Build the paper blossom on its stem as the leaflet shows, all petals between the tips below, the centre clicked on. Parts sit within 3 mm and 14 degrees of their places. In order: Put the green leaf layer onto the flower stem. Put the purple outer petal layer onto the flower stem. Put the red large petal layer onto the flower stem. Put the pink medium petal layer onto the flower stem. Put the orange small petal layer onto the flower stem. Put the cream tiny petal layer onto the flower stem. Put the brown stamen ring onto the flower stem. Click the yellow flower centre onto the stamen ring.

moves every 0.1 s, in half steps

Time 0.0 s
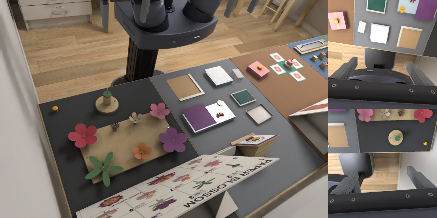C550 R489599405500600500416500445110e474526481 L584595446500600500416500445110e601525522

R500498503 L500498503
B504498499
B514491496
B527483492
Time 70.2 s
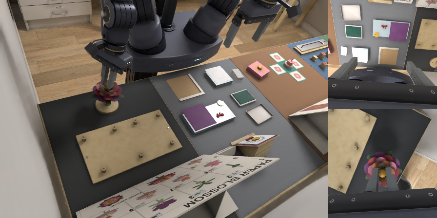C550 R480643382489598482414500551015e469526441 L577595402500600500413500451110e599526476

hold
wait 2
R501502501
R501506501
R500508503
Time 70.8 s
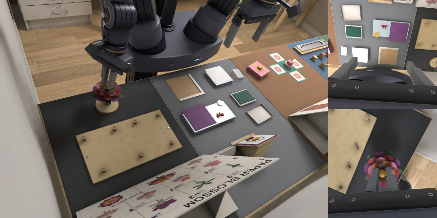C550 R480643382489598482414500551015e470526440 L577595402500600500413500451110e599526476

R500508503
R500508503
R500512503
R500514503
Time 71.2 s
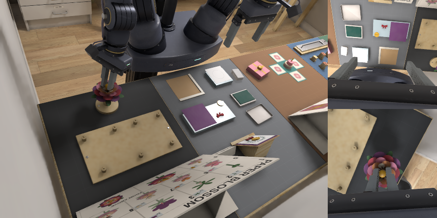C550 R480644382489598482414500551015e470526439 L577595402500600500413500451110e599525476

R500516503
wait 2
R500512503
R500508503
R500504503
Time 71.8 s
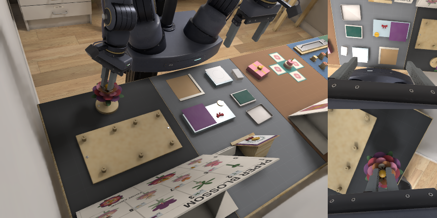C550 R480644382489598481414500551015e470526439 L577595402500600500413500451110e599526476

R500500503
R500496503
hold
R500494503
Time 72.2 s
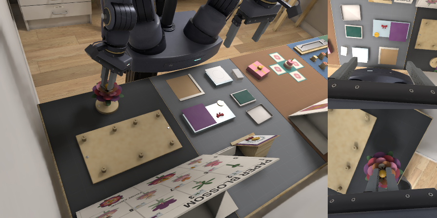C550 R480644382489598482414500551015e470526440 L577595402500600500413500451110e599526476

R500494503
hold
hold
hold
R502500504
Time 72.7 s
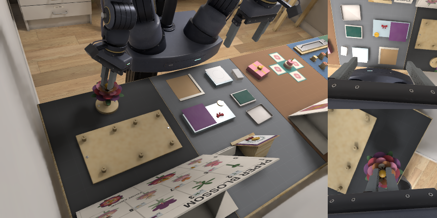C550 R480643382489598482414500551015e470526440 L577595402500600500413500451110e599526476

R502502504
R500504503
R500504503500500500517
hold
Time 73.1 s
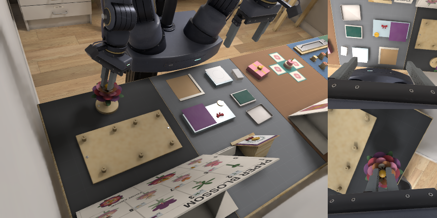C550 R480644382489598482414500551015e470526439 L577595402500600500413500451110e599526476

hold
hold
hold
hold
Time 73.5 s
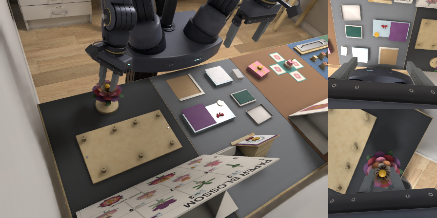C550 R480644382489598482414500551032e470526439 L577595402500600500413500451110e599526476

hold
R500492503
R500484503
R500472503
R500460503
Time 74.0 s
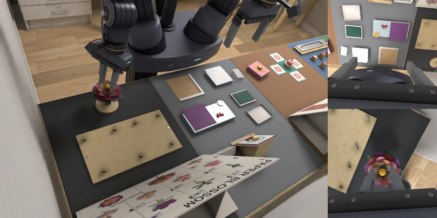C550 R480642382489598482414500551032e469526443 L577595402500600500413500451110e599526476

R496446504
R492434506
R488430511
R485432514
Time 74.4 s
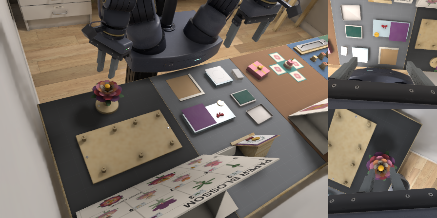C550 R478629383489598482414500551032e467527456 L577595402500600500413500451110e599526476

R485444514
R488456511
R491468508
R493480505
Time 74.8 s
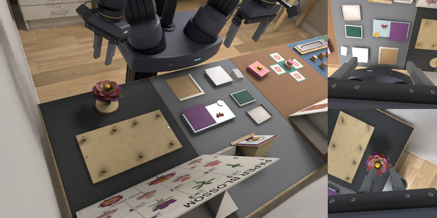C550 R476619385489598482414500551032e465529465 L577595402500600500413500451110e599526476

R497490503
hold
hold
hold
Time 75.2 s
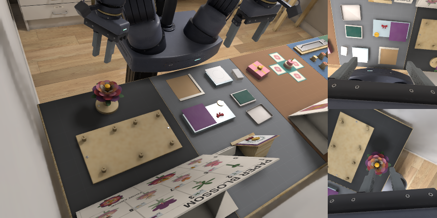C550 R475618385489598482414500551032e465530466 L577595402500600500413500451110e599526476

hold
hold
hold
hold
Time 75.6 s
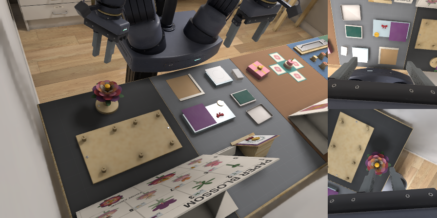C550 R475618385489598482414500551032e465530466 L577595402500600500413500451110e599526476

hold
hold
hold
hold
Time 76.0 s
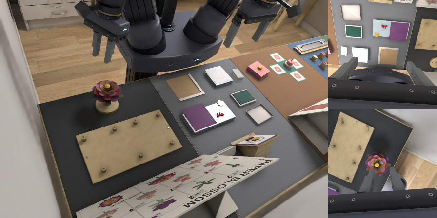C550 R475618385489598482414500551032e465530466 L577595402500600500413500451110e599526476

done
